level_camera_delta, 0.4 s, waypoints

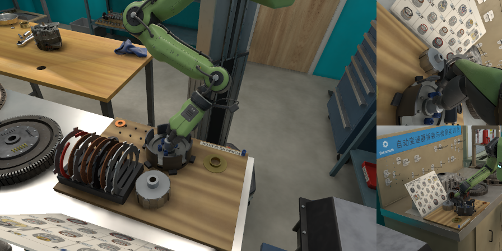R 0 517 507, -29 94 19, -58 -1 -82, 1, tips 15 36 124, 16 59 125, 7 45 64, -10 43 56. Base. Camera 617, 5 66 75, 100 -7 0

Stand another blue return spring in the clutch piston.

R499513500501502499499t501508498i501492497m500500500r500500500 B500500500
